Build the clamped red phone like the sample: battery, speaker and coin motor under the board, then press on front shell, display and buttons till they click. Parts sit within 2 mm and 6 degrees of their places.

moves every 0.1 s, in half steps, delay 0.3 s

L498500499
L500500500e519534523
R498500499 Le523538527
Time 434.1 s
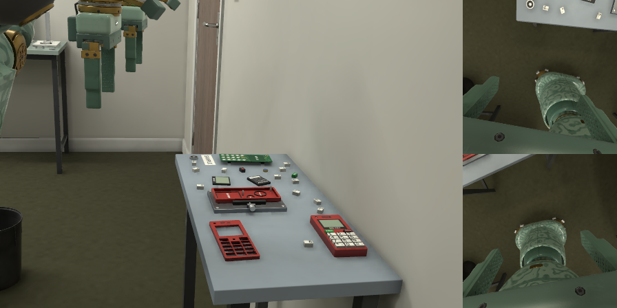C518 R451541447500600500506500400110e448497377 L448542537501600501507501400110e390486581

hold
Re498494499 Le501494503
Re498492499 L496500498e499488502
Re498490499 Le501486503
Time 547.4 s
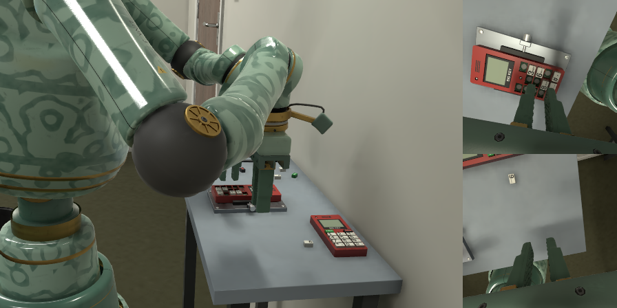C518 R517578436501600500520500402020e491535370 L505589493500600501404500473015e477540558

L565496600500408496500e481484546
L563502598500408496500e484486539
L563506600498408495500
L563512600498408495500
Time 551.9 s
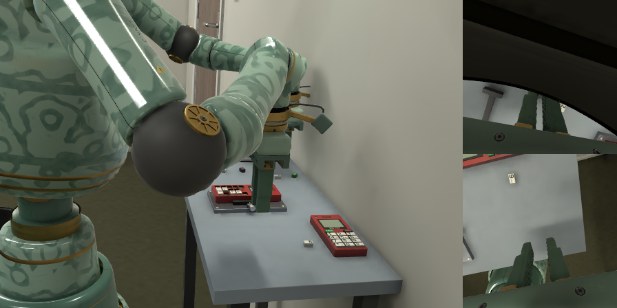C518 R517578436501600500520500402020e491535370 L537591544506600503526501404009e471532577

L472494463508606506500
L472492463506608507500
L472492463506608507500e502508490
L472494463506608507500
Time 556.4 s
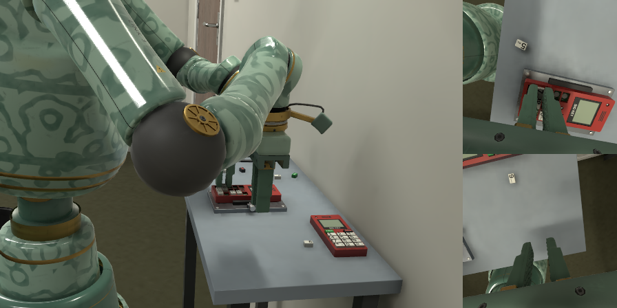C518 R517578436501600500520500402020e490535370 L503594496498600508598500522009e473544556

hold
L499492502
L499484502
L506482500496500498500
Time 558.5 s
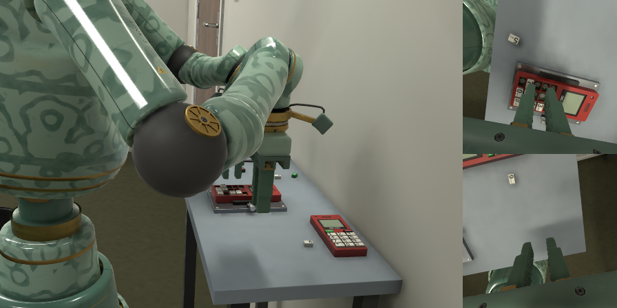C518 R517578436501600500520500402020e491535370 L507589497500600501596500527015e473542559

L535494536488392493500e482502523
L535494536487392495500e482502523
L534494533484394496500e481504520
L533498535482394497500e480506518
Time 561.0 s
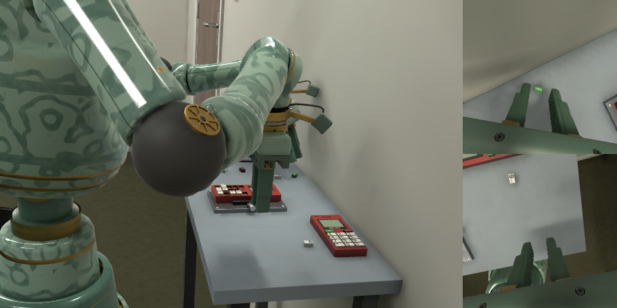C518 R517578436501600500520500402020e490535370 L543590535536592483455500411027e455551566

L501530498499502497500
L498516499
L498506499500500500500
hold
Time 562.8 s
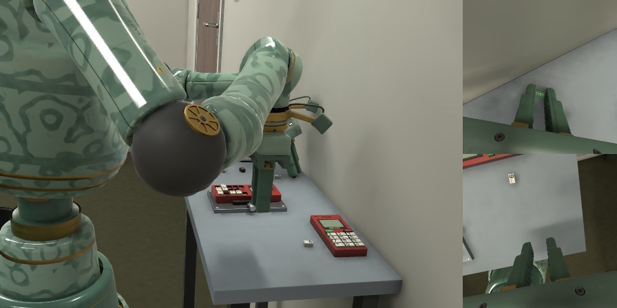C518 R517578436501600500520500402020e490535370 L544599534536592482454500411014e455553564

L477464477515540506500
L468476463524568510500
L461486453525588513500e537482494
L458490450522594514500e538482486
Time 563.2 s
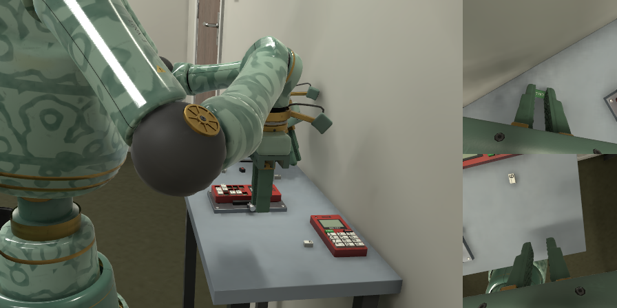C518 R517578436501600500520500402020e490535370 L543591533534592482449502414014e456551566

L456492449518596514500e539482484
L454494449513598516500e539482479
L452496448508598516500e536486476
L450498449501598518500e531488472
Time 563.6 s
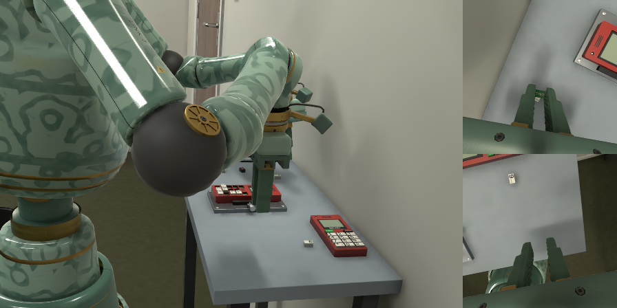C518 R517578436501600500520500402020e491535370 L535587524516597484409508459014e463547565

L447502450495596517500e526492469
L448504448491594518500e522496463
L453508450485594520500e522500457
L463510452479594519500e523498451
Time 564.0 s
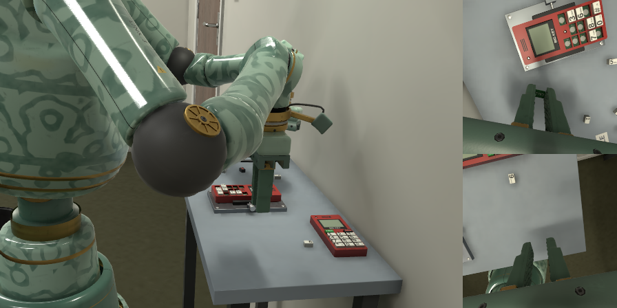C518 R517578436501600500520500402020e491535370 L525587513492599488405496532014e471544560

L472508458478580517500e524488462
L476506469482556512500e519488475
L483502482488534508500e509496484
L492500494
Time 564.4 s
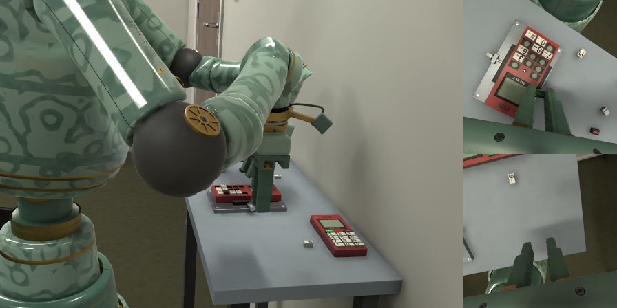C518 R517578436501600500520500402020e491535370 L514589501466594491458494591014e475543551

hold
hold
hold
L500500500500500500500
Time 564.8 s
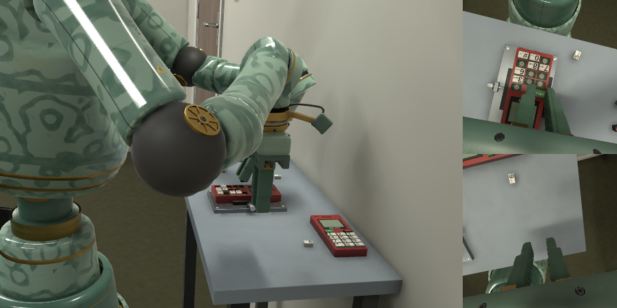C518 R517578436501600500520500402020e490535370 L511589498460591492479499598014e478542547

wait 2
L498506499
L498512499
L500512500
L500510500
L500510500
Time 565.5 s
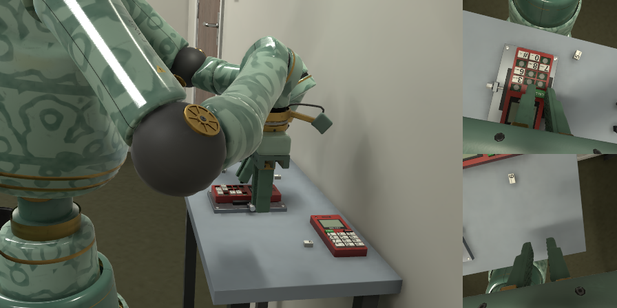C518 R517578436501600500520500402020e490535370 L511590498460591492479499598014e478542547

L499510502
hold
hold
hold
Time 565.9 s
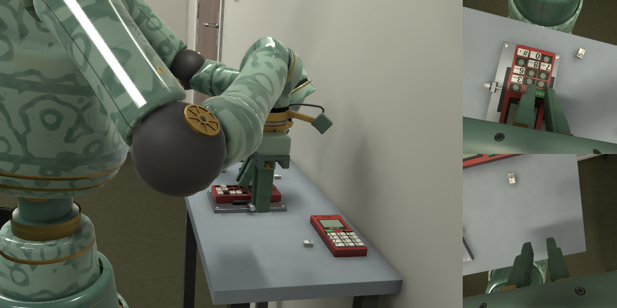C518 R517578436501600500520500402020e490535370 L511593498460591492479499598014e477544546

hold
L497502501
hold
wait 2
L500502500
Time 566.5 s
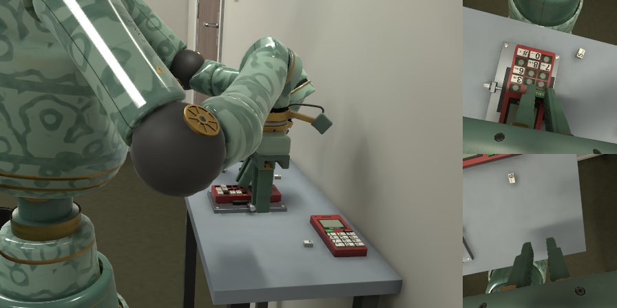C518 R517578436501600500520500402020e490535370 L511593498460591492479499598014e477544546

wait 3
L500502500500500500510
L500502500500500500506
hold
hold
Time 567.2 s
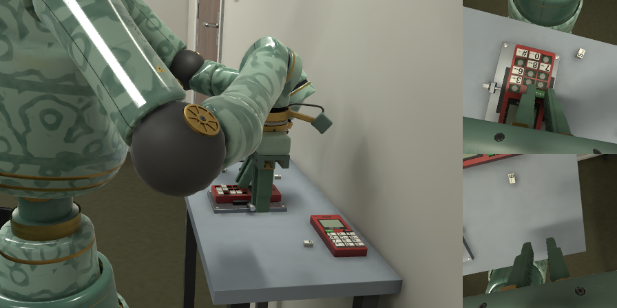C518 R517578436501600500520500402020e490535370 L511593498460591492479499598014e477544546

L500496500
L497484501
L500484494505500476500
L508496482515498433500e450542510
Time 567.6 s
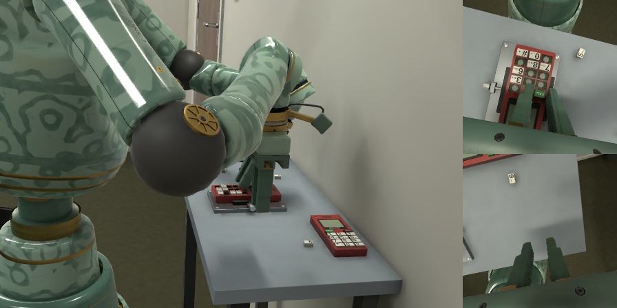C518 R517578436501600500520500402020e490535370 L511593498460591492479499598020e477544546

L507504477515496426500
L504508486506496459500
L502518494
L503524499
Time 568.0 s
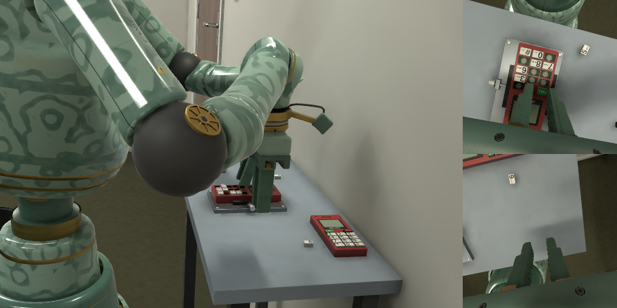C518 R517578436501600500520500402020e490535370 L512592496482598498479498598020e472547548

L500522500
L499522502
hold
hold
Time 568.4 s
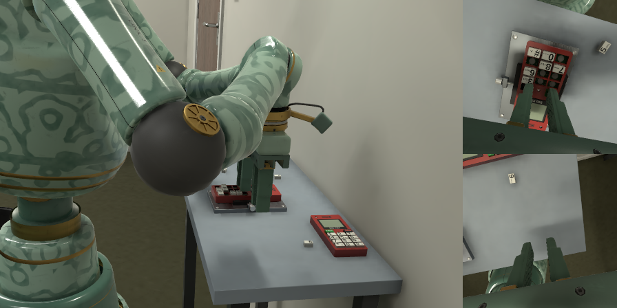C518 R517578436501600500520500402020e490535370 L513594494500600501477499597020e467551548

hold
L499492502
L498466504
L493462512
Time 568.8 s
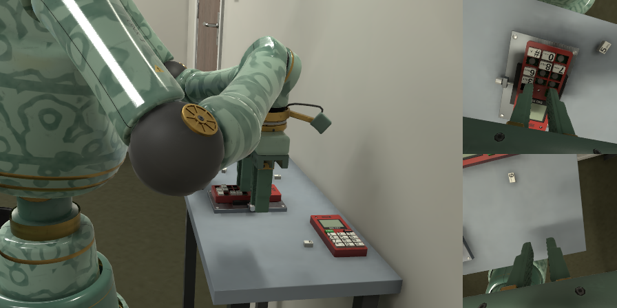C518 R517578436501600500520500402020e490535370 L513594494500600501477499597020e467551548

L481478529500502500507
L467488558500504500500e470502557
L454488585500506500500e454500580
L446490599500508500500e443494591
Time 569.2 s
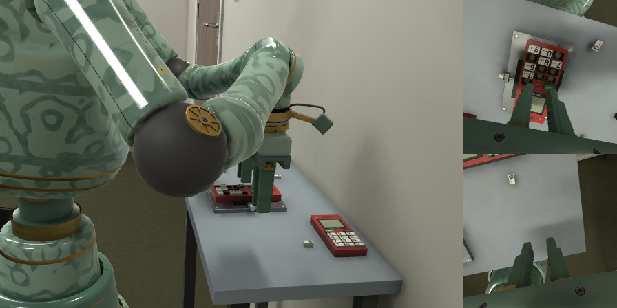C518 R517578436501600500520500402020e491535370 L512589495499600501477499597020e469549550

L445494601500508500500e435490590
L446502599501506503500e424488583
L446510599501506503500e415484575
L445516601502508501500e406480569
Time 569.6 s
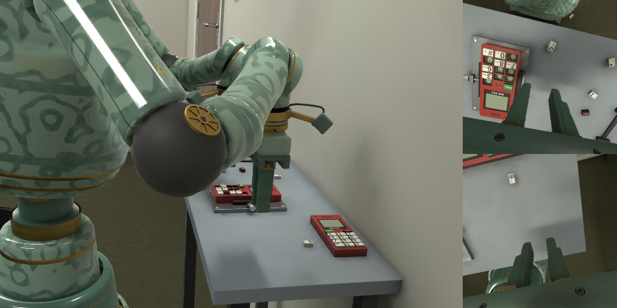C518 R517578436501600500520500402020e490535370 L503586512500600501481499598027e460549566

L447518597502506501500e405476562
L458516576502504501500
L473512549502504501500
L487506525
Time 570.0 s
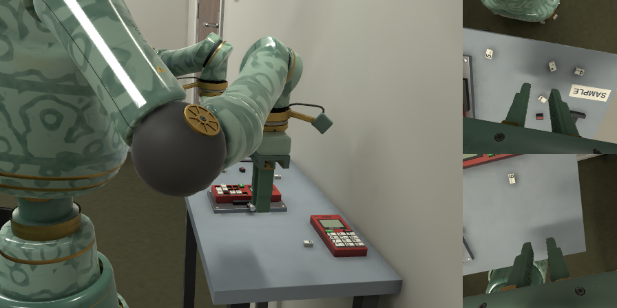C518 R517578436501600500520500402020e490535370 L491587533500600501487499599027e441545583

hold
hold
hold
hold
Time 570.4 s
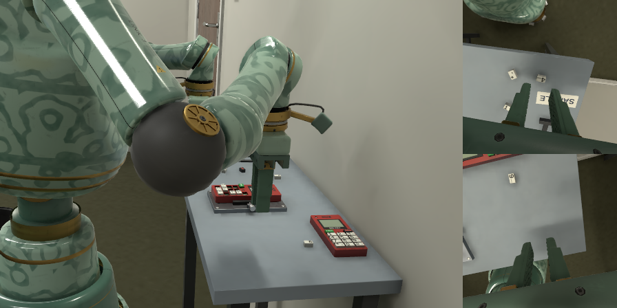C518 R517578436501600500520500402020e490535370 L484590545500600501489499599027e430541591

L498522499
L498542499
L498542499
L500530500
L500518500
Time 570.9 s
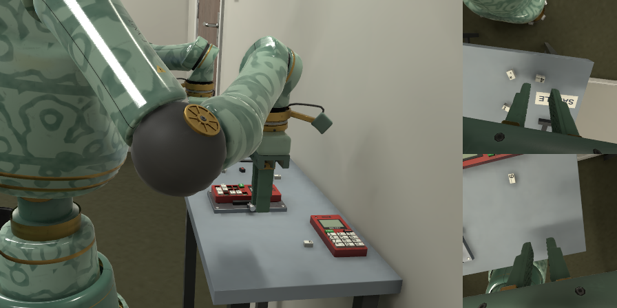C518 R517578436501600500520500402020e491535370 L484592545499600502489498599027e429542590

hold
hold
L500500500
hold
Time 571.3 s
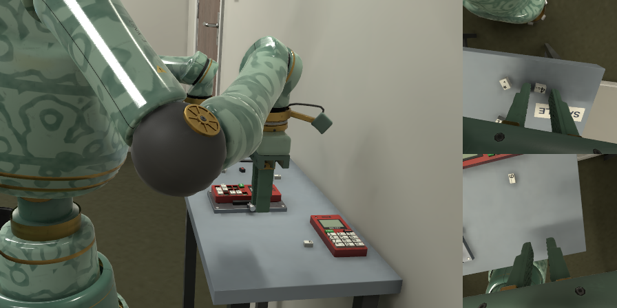C518 R517578436501600500520500402020e491535370 L484599545499600502489498599027e427544588

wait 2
L500498500500500500493
hold
L500500500500500500493
L498500499
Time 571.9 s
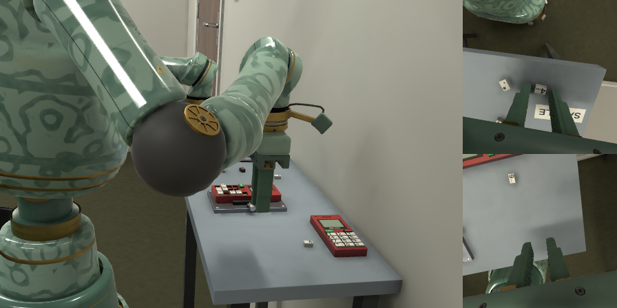C518 R517578436501600500520500402020e491535370 L484599545500600502489498599027e427544588

L498500499500500500494
hold
L500490500
L500470500e504494506
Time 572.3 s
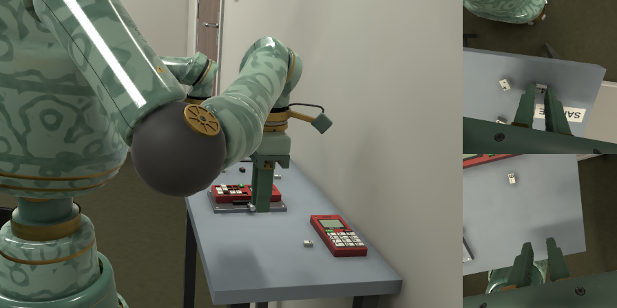C518 R517578436501600500520500402020e491535370 L484599545499600502489498599014e427544588

L503456493
L509452478
L524460447499498502500
L541472411499494502500
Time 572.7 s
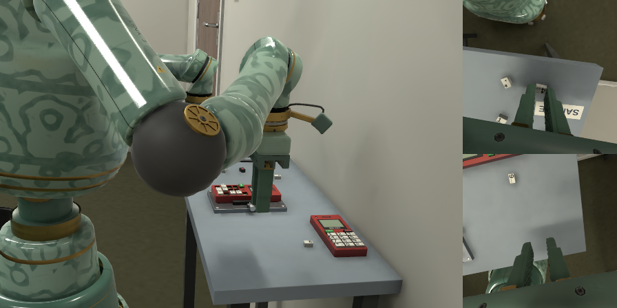C518 R517578436501600500520500402020e491535370 L484596545500600502489498599014e427544588

L551482387500492500500e602532425
L552490379498492499500e598528411
L552498379498492499500e587522404
L553506381499494497500e575518397
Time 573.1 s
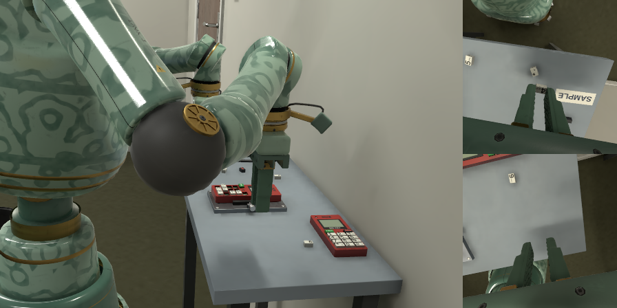C518 R517578436501600500520500402020e490535370 L490588534499600501487498599014e441545584

L545510395499494497500e554514406
L532510422498494499500e532508427
L517508455e514504456
L507504483e502504484
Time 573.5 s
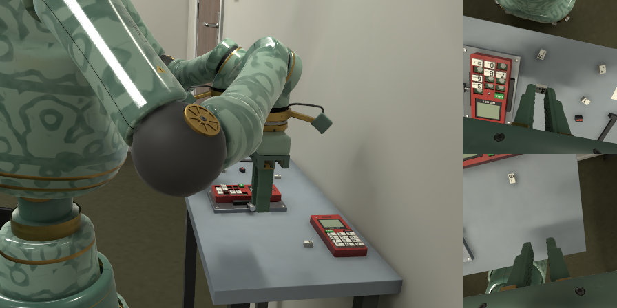C518 R517578436501600500520500402020e491535370 L500588511499600502482498598014e461550563

Le497502497
hold
L497500501
hold
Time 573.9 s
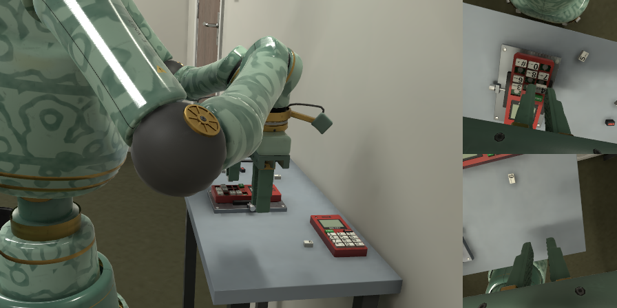C518 R517578436501600500520500402020e491535370 L507590496499600501479499598014e466551552

hold
hold
L500508500
L500516500
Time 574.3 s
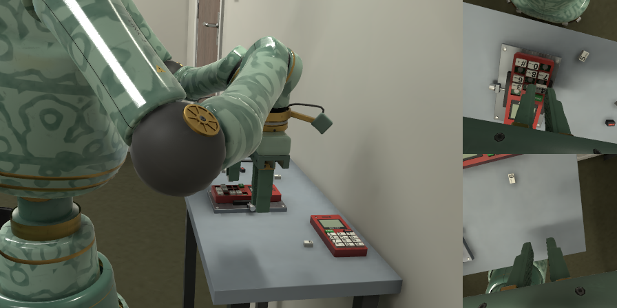C518 R517578436501600500520500402020e490535370 L507590497499600501479499598014e465551552

L500514500
L500510500
L499510502
L497510501
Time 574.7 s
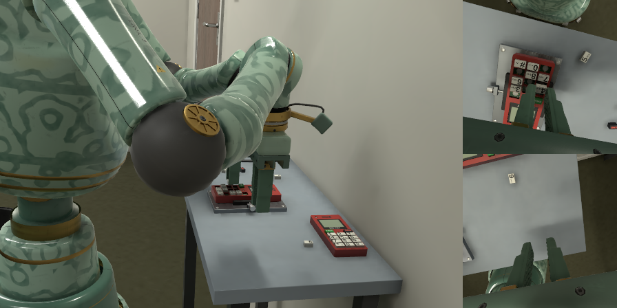C518 R517578436501600500520500402020e490535370 L507592497499600501479499598014e464552551

L498506499
L500502500
hold
hold
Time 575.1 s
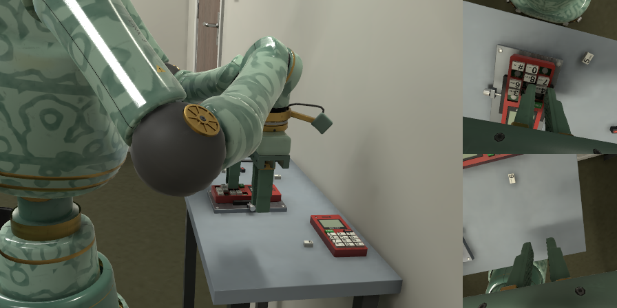C518 R517578436501600500520500402020e490535370 L507594497499600501479499598014e463553551

L500502500501500498510
L500502500501500498506
L498500499500500500500
hold
L500492500
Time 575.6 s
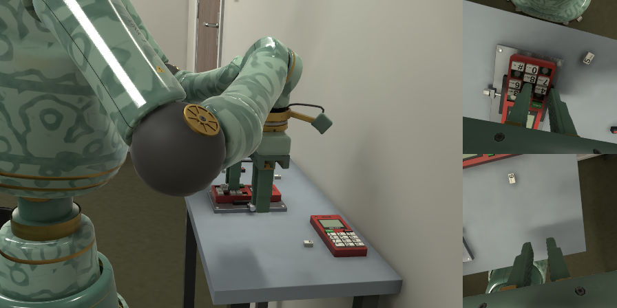C518 R517578436501600500520500402020e490535370 L507594497500600501479499598024e463553551

L500484500
L499482493
L498490480500498500500
L497502475
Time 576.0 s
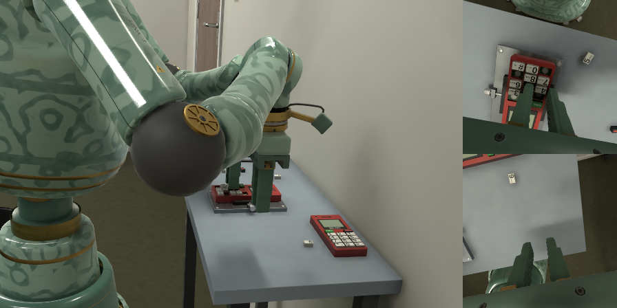C518 R517578436501600500520500402020e490535370 L507593497500600501479499598020e463553551

L499512487
L499518497e488512488
L499522502
L497524501
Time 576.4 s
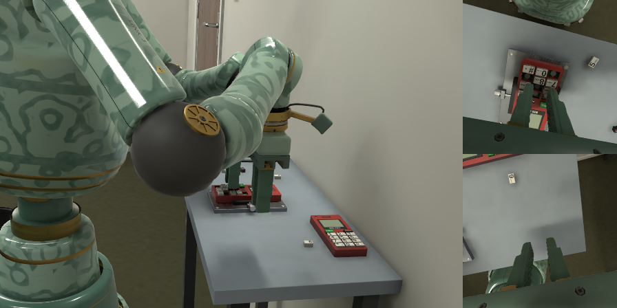C518 R517578436501600500520500402020e490535370 L506593493500600501478499598020e465552549

hold
hold
hold
hold
